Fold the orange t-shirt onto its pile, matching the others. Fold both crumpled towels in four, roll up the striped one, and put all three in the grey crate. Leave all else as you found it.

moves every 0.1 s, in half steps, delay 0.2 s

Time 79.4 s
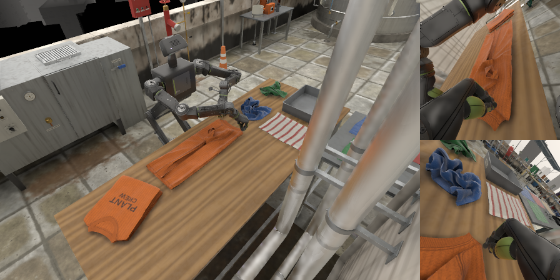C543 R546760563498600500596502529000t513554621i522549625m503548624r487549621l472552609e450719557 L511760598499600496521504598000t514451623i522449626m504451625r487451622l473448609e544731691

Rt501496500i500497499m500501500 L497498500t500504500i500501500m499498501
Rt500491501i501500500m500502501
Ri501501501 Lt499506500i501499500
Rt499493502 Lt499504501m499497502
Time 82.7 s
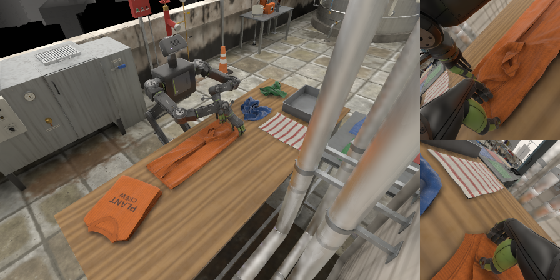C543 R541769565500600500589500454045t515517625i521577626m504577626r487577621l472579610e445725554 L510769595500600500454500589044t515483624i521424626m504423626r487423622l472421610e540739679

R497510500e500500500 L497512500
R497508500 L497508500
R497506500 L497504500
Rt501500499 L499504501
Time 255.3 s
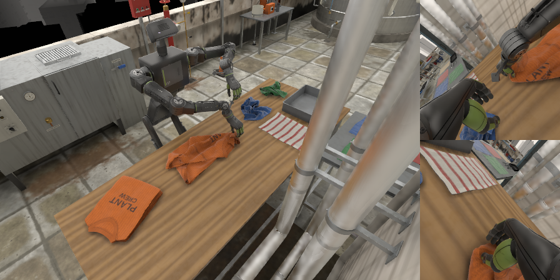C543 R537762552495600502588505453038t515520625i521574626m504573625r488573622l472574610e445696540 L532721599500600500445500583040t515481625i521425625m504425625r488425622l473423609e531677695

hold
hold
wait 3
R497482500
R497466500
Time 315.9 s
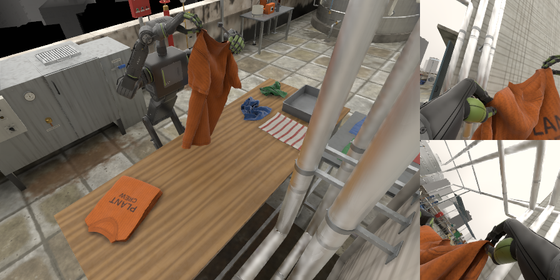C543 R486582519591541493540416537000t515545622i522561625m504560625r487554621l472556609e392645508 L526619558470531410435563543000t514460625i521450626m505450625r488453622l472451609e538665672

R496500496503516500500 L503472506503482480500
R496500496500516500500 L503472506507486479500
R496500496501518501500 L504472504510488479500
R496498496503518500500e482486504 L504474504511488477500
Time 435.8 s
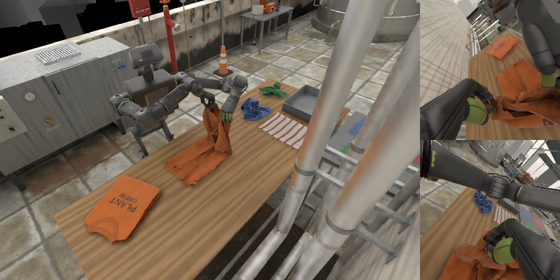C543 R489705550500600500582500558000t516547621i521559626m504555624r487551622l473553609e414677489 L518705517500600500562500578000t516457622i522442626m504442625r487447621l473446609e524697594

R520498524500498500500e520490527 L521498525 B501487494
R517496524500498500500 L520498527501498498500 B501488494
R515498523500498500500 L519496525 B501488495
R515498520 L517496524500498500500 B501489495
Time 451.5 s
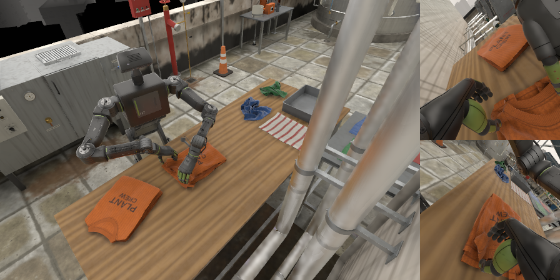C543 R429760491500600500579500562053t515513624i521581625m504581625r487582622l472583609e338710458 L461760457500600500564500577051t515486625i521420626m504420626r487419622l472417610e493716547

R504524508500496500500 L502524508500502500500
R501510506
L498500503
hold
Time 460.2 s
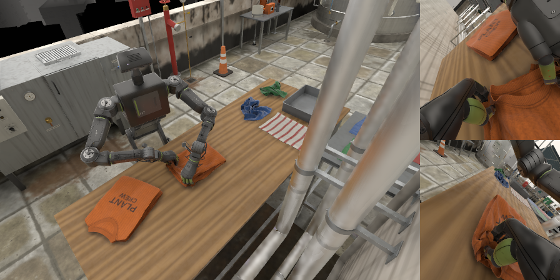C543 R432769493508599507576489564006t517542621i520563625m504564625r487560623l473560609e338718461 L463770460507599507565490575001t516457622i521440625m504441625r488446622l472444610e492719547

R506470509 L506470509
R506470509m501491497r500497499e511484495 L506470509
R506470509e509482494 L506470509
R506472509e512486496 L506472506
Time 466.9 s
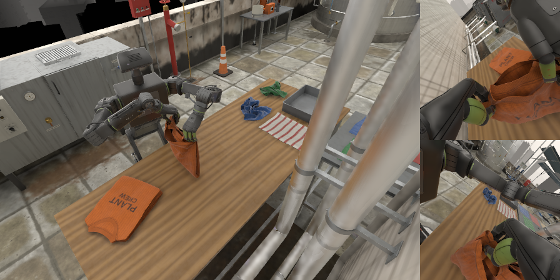C543 R440693504502600502577497564004t517543621i521562626m504562626r488558623l473558609e359676459 L472694471502600501565498576001t516457622i521440625m504441625r488446622l472445610e499682550

R484450487m500490496 L485452490497500501500
R488464492497500501500 L487466494497500501500e487474491
R494482498 L492480497m500508497
R497492501t502522489
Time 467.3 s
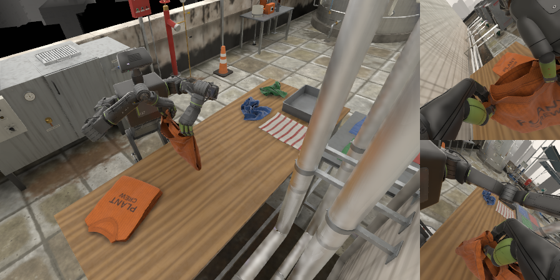C543 R437683501501600500577499564004t517543622i521562626m504562626r487558623l473558609e359670461 L469683468501600500565500576001t516457622i521440625m504441625r488446622l472445610e495676546

Rl500499500 Lt502477489
hold
L499498502
Rr500497499
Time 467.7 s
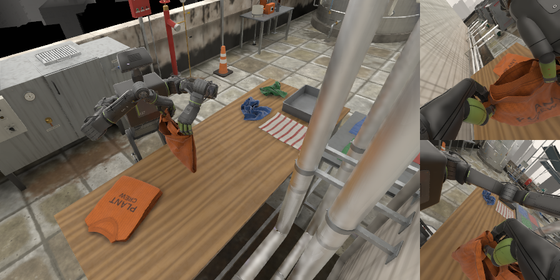C543 R437682501500600500577500564004t517543622i521562626m504562626r487558623l473557609e359670461 L469683468501600500565500576001t516456622i521440626m504441625r488446622l472445610e495675546

Li499519493
Lr500501500
Ll500501500 B500496501
B500489503
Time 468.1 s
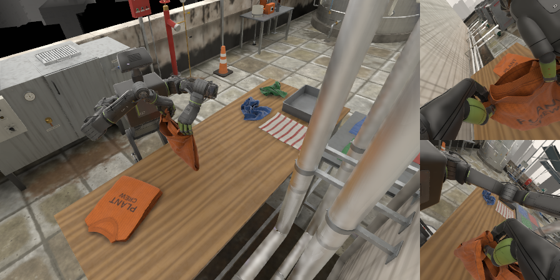C543 R437682501500600500577500564004t517543622i521562626m504562626r487558623l473557609e359670461 L469683468501600500565500576001t516457622i519440626m504441625r488447622l472445610e495675546

L496498499500500500500t503476488 B500481506
B500474507
B501467509
Rm501490496 Lm500508496 B501460511
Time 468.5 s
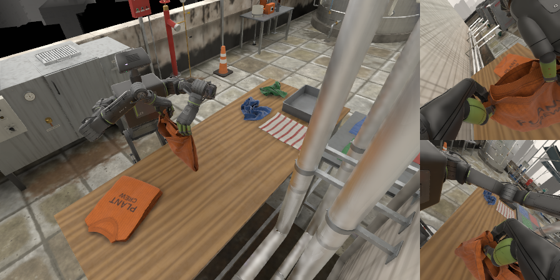C543 R434682499500600500576500565004t517543622i521562626m504562626r487558623l473557609e356670458 L466683466500600500564500577001t516457622i519440626m504441625r488447622l472445610e491675545

B501454513
B501450515
L496496502 B501445516
Lm501508497 B501441517
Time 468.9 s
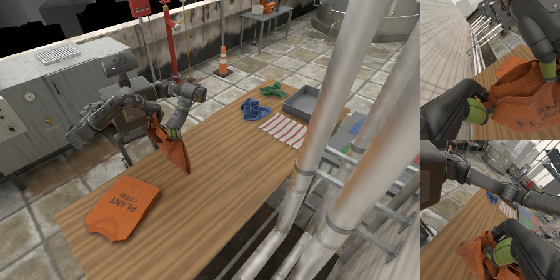C543 R419682488500600500573500568004t517542622i521562626m504562626r487558623l473557609e343670444 L453683457500600500561500579001t515457622i519440626m503442625r488447622l472446610e474675536

B501438518
B502436519
Li501519492 B502435519
B502434519
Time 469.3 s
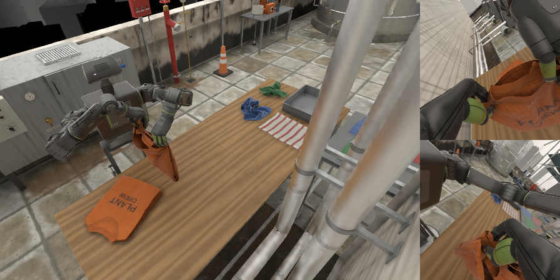C543 R401682475500600500569500572004t518542622i521562626m504562626r487557623l473557609e328670426 L437682446500600500557500582001t515457622i519440626m504442625r488447622l472446610e454675526

Lm501509496 B501435518
B501436518
B501439518
B502442517
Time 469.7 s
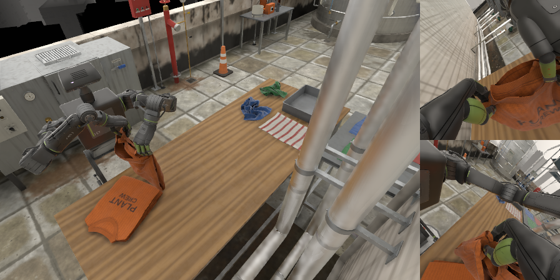C543 R383682459500600500565500576004t518542622i521562626m504561626r487557623l473557609e313670407 L420683432500600500552500585001t517457622i522441626m504442625r488447622l472446610e433675513

B502446516
B501451514
B500456513
B500462511
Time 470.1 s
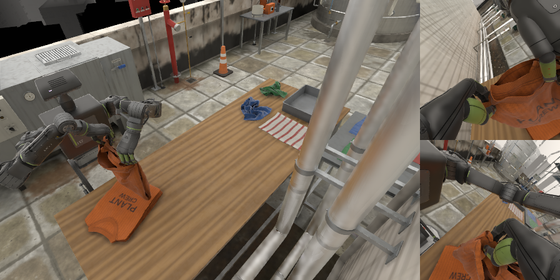C543 R369682445501600500561499579004t518542622i521562626m504561626r487557623l473557609e302670390 L407683420500600500548500588001t517457622i522441626m504442625r488447622l472446610e416675502

B501469509
B501476507
B500483505
B500491502
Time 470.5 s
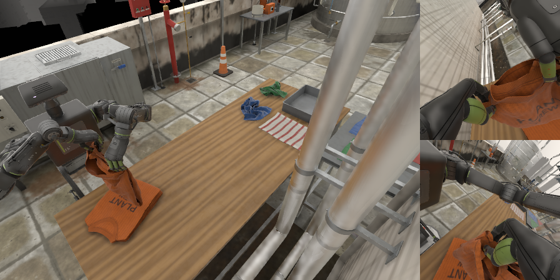C543 R361682437501600500559499581004t518543622i521562626m504561626r487557622l473557609e296670379 L400682413501600500545500589001t517457622i522441626m504442625r488447622l472446610e407675495

hold
hold
hold
hold
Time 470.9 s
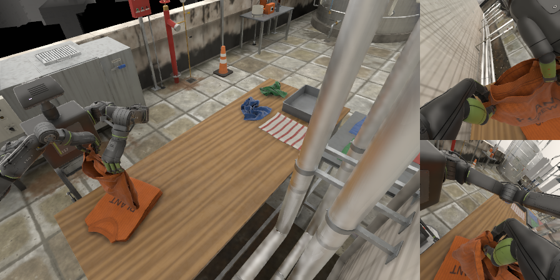C543 R360682436500600500559500581004t518543622i521562626m504561626r487557622l473557609e295670378 L399683412500600500545500589001t517457622i522441626m504442625r488447622l472446610e405675494

hold
hold
hold
R502500511 L504500513
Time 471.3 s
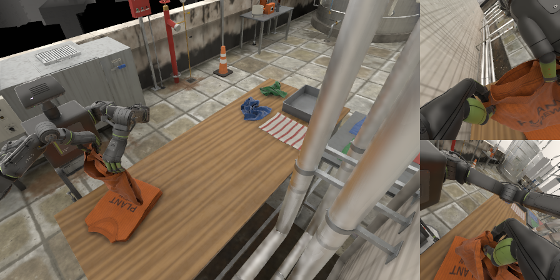C543 R360682436500600500559500581004t518542622i521562626m504561626r487557622l473557609e295670378 L399683412500600500545500589001t517457622i522441626m504442625r488447622l472446610e405675494

R506502522500498500500 L507502526500498500500
R511506533500496500500 L514504539500496500500
R515508543500496500500 L519506548500496500500
R515508546500496500500 L519506550500496500500
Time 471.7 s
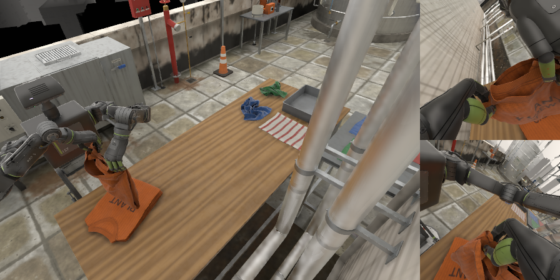C543 R362683439500600500558500582004t518543622i521562626m504561626r487557622l473557609e297670379 L401683416500600500544500590001t517457622i522441626m504442625r488447622l472446610e407677498

R516506545500496500500 L519506550500496500500
R515506543499496499500 L519506550500496500500
R514508542499496499500 L518506549500496500500
R514508542500496500500 L518508549500496500500
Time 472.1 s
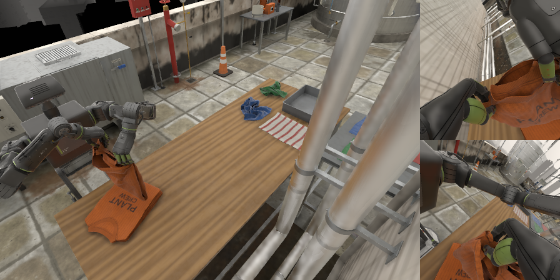C543 R366685449500600500555500583004t518542622i521562626m504561626r487557622l473557609e304669383 L406685427500600500541500591001t517457622i522441626m504442625r488447622l472446610e411680508

R514508542500496500500e526494522 L518506549501496501500
R514508542500496500500e524492524 L518506549501496501500e509506546
R512506543501496499500i500482493 L516506547500496500500
R514506542501496499500 L516506547501496499500
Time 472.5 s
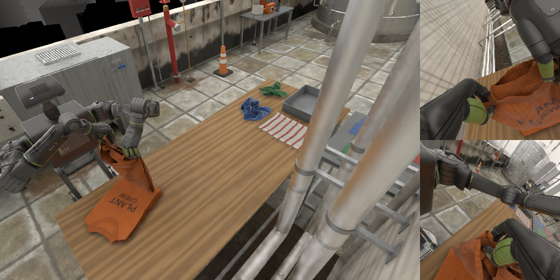C543 R369687457500600500553500585004t518542622i521562626m504561626r487557622l473557609e309669387 L410687436500600500538500592001t517457622i522441626m504442625r488447622l472446610e413683515

R514508539500496500500i499482493 L515506546501496499500
R510506532 L513504537
R505504523500498500500 L509502527500498500500
R500500511
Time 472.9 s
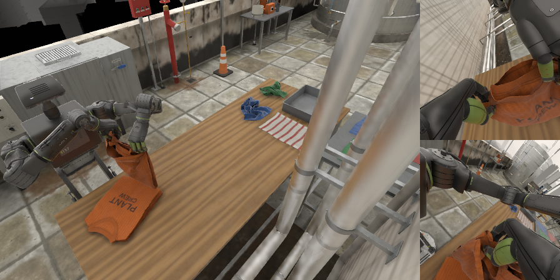C543 R373689467500600500550500587004t519542622i521562626m504561626r487557622l473557609e316668393 L414689448500600500535500594001t516457622i522441626m504442625r488447622l472446610e414685527

R497498503 L497498503
hold
hold
hold
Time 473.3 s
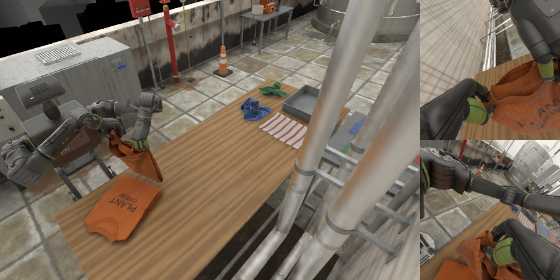C543 R373690468500600500550500587004t519542622i521562626m504561626r487557622l473557609e317668394 L415690449500600500535500594001t516457622i522441626m504442625r488447622l472446610e414686529

hold
hold
hold
hold
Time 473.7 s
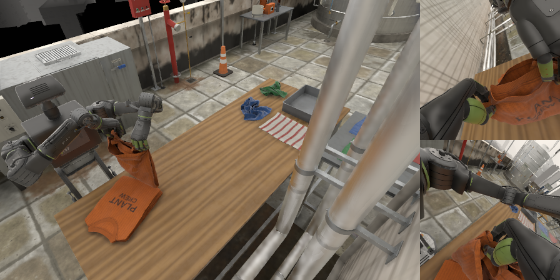C543 R373690468500600500550500587004t519542622i521562626m504561626r487557622l473557609e317668394 L415690449500600500535500594001t516457622i522441626m504442625r488447622l472446610e414686529

hold
hold
hold
hold
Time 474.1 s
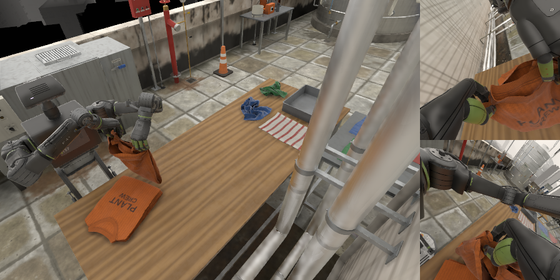C543 R373690468500600500550500587004t519542622i521562626m504561626r487557622l473557609e317668394 L415690449500600500535500594001t516457622i522441626m504442625r488447622l472446610e414686529

R492504494 L495504494
R488512487 L491510487
R487520477 L487518477
R486524472 L486524472
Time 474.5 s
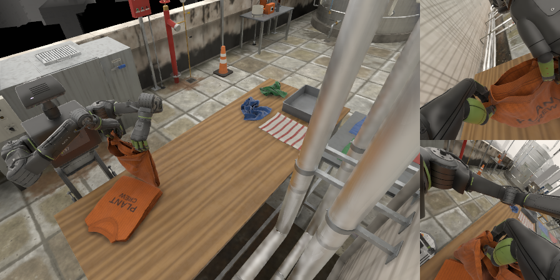C543 R373691467500600500550500587004t519542622i521562626m504561626r487557622l473557609e316669393 L414691448500600500535500594001t516457622i522441626m504442625r488447622l472446610e415686528

R484528471 L483530472
R484530474 L483530472
R484530474 L484528474
R484528474501500499500e477524475 L484528474501500499500
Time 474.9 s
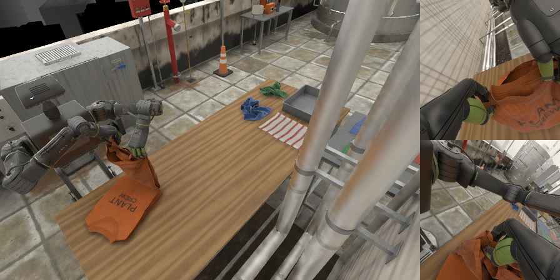C543 R370697462500600500550500587004t519542622i521562626m504561626r487557622l473557609e313673389 L412697443500600500535500594001t516457622i522441626m504442625r488447622l472446610e415689526

R484530474503500497500e473524473 L484530474504500499500
R484530474506500497500e474530475 L484530474504500499500
R486532472506500497500e476536476 L486530472504500496500
R486532472506500497500e474534478 L487530474504500496500
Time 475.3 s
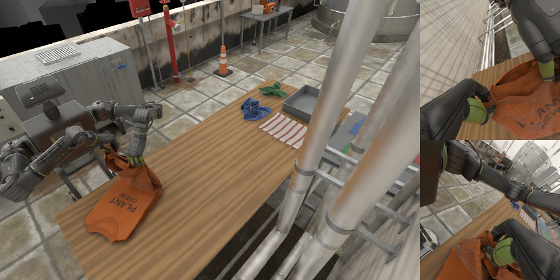C543 R367705455501600503550497587004t519543622i521562626m504561626r487557622l473557609e306680382 L409705436501600503535497594001t516457622i522441626m504442625r488447622l472446610e415692521

R484532474 L486530475506500497500
R484530474503500497500 L484532474
R486530472506500497500 L484530474503500497500i498519493
R486530472506500497500 L484528474504500496500
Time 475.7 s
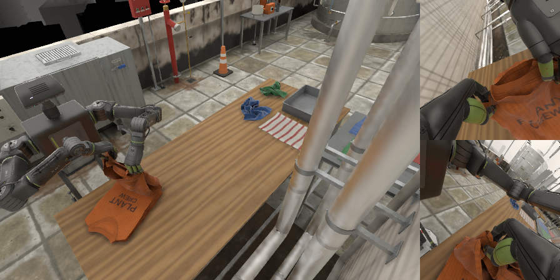C543 R365712450503600506550493587004t519543622i521562626m504561626r487557622l473557609e300687377 L407712431503600506535493593001t516457622i522441626m504442625r488447622l472446610e414694516

R484530471503500497500 L484528474506500497500
R483530472503500497500 L483528472504500499500r500501500l500501500
R484530474506500497500 L486530472503500497500
R486528472 L486530472504500496500
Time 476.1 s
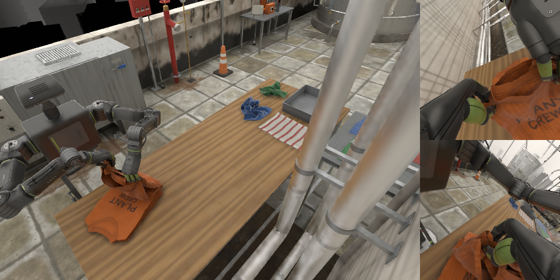C543 R362719444505599510549489586004t519543622i521562626m504561626r487557622l473557609e293694373 L404719425504599510535489593001t517457623i523441626m504442625r488448622l472446610e413696510

R486528472504500499500 L486528472
R484528471506500497500 L484526474504500499500
R484528471 L484528474506500497500
R484528471503500497500 L484528471e490502468
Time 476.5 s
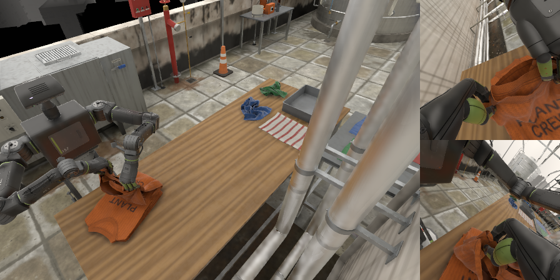C543 R359725438506599513549486586004t519543621i521562626m504561626r487557622l473557609e287699372 L401725419506599513535486593001t517457623i523441626m504442625r488448622l472446610e412697506

R486530472504500499500e466516493 L484528471503500497500
R484528474504500499500e464514493 L486526472503500497500t502475487
R488520478503500497500e473518497 L488520478503500497500
R491516484e483514499 L491514487
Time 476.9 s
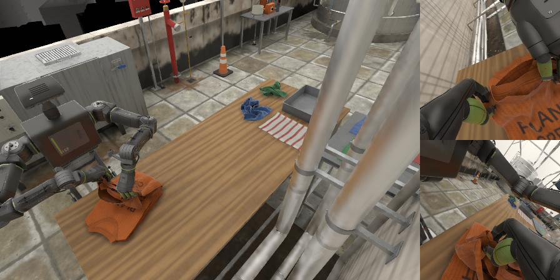C543 R357732432507598517549482585004t519543621i521562626m504561626r487557622l473557609e280704370 L398732413508598516534482592001t517457623i523441626m504442625r488448622l472446610e409698499

R496506493501500499500 L495506494501500499500
hold
hold
hold
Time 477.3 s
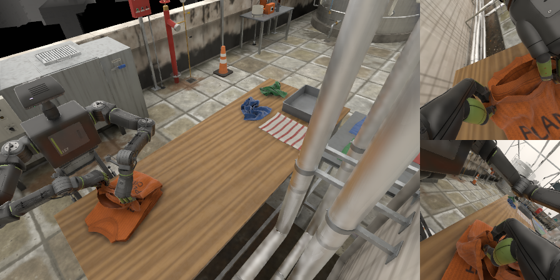C543 R355735429509598518549480585004t519543621i521562626m504561626r487557622l473557609e275707369 L397735410509598518534480592001t517457623i523441626m504442625r488448622l472446610e408699495

R499498501
hold
hold
R500498503
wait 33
R495498494 L496498496
R492498485 L491498487
R488500475501500499500 L487498477
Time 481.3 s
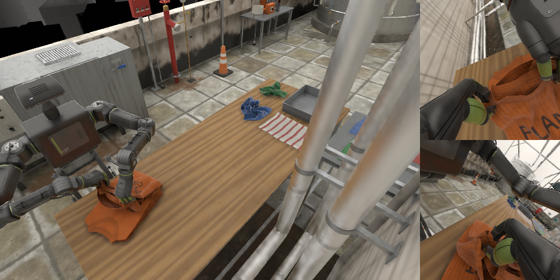C543 R355735428508598518549480585004t519543621i521562626m504561626r487557622l473557609e274707369 L397735409509598518534480592001t517457623i523441626m504442625r488448622l472446610e407699495

R484500471 L484498471501500499500
R484500471 L483500470
R486500472501500499500 L486500472501500499500
R487502474 L487500477
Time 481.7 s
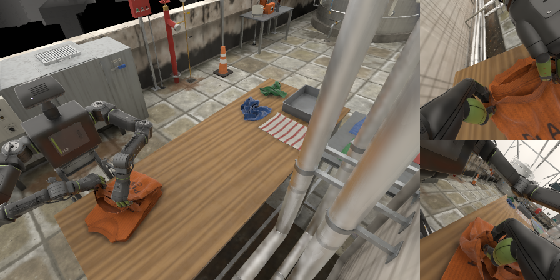C543 R352735422509598519548479585004t519543621i521562626m504561626r487557622l473557609e270708369 L394735403509598519534479592001t517457623i523441626m504442625r488448622l472446610e404698488

R487504477503500500500 L488502478501500499500
R488508478503500500500 L488508478504500499500
R490512480504500499500 L488512478504500499500
R490516480503500497500 L488516481503500497500
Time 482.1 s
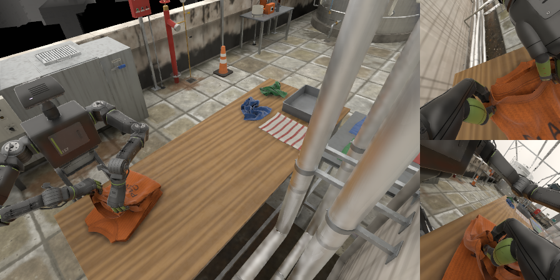C543 R350736416509597521548477584004t519543621i521562626m504561626r487557622l473557609e265709369 L392736398510597521534477591001t517457623i523441626m504442625r488448622l472446610e400698482

R488520481503500497500 L489520483503500497500
R489524483 L489524483503500497500
R491530484504500499500 L491528484503500497500
R492532485 L492532485
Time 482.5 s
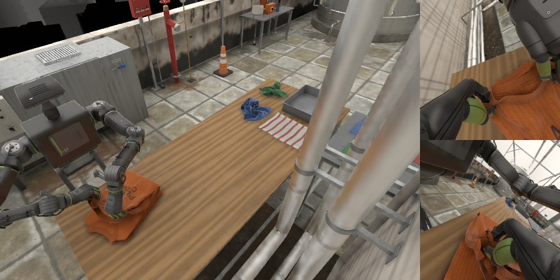C543 R347741412511597524548474584004t519543621i521562626m504561626r487557622l473557609e261712369 L389741393511596524534474590001t517457623i523441626m504442625r488448622l472446610e396699476

R493534487503500497500e487510504 L493532487503500500500
R495528491 L495528491504500499500
R496520496501500499500 L496520496
R497510500 L497510500
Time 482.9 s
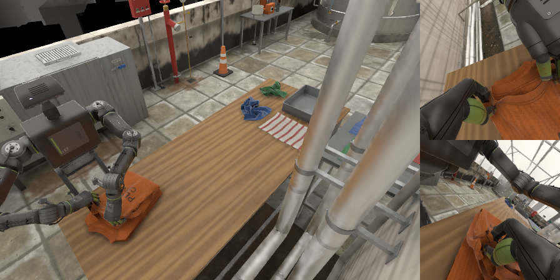C543 R346748409512596526547471583004t519543621i521562626m504561626r487557622l473557609e258714370 L388747390512596526533471590001t517457623i523442626m504442625r488448622l472446610e393700473

L500500503
hold
hold
hold
hold
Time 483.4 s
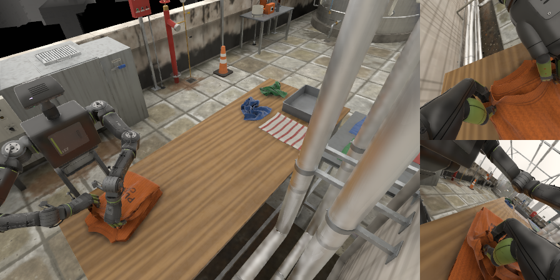C543 R346750408512596527547470583004t519543621i521562626m504561626r487557622l473557609e257715370 L388750389513596527533471590001t517457623i523442626m504442625r488448622l472446610e391702472

hold
L501496504
R501496504
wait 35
R497502497 L499502501
R496508493 L496508496
